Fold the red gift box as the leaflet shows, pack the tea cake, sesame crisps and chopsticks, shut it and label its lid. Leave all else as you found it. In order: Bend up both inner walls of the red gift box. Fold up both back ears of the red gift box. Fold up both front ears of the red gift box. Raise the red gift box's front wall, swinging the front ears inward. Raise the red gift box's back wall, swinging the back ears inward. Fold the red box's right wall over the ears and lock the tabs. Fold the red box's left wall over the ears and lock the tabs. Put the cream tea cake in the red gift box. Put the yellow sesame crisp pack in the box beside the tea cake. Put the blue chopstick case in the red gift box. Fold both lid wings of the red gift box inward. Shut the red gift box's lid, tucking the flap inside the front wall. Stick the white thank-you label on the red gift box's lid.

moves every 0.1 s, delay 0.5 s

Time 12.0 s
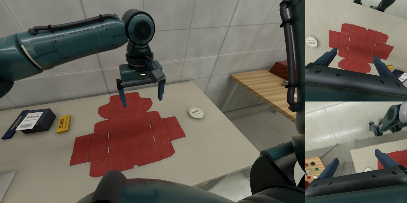C545 R621540256501600500401501485110e563489303 L506568327500600501401500485110e435524302 E491545

hold
hold
hold
L487509502
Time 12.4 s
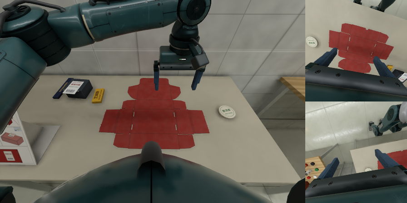C549 R624539237501600500400501500110e573488293 L521567326500600501400500500110e447523312 E500548

L473518505
L461524507500500499500
L457527508
L456528508499500499500
L456528508499500499500
L455529508500500499500e458513489
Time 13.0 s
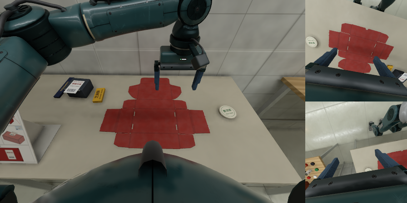C549 R624539237501600500400501500110e573488293 L517570326500600501400500500110e441526313 E500548

L455529508500500499500
L456528508
L455528508500500499500
L456528508
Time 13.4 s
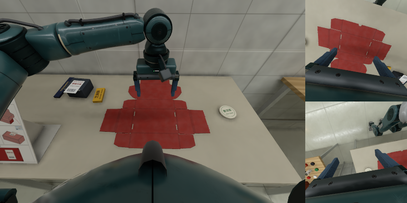C549 R624539237501600500400501500110e574488293 L500581330502600500400502500110e423533311 E500548

L456528508500500499500
L456528508
L456528508500500499500e475508480
L455529508
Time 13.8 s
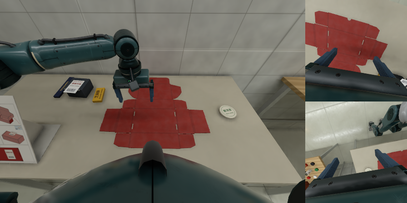C549 R624538237501600500400501500110e574488293 L481592334503600500400503501110e407539304 E500548

L456528508500500499500
L455528508
L457527508500501499500
L466522506
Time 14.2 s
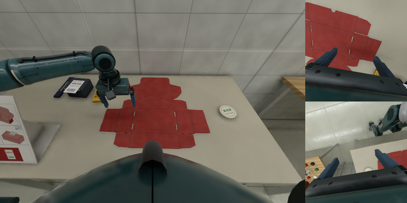C549 R624539237501600500400501500110e574487293 L462604337505600500400505501110e394544296 E500548

L475516505
L488507503
L496503501
L500500500
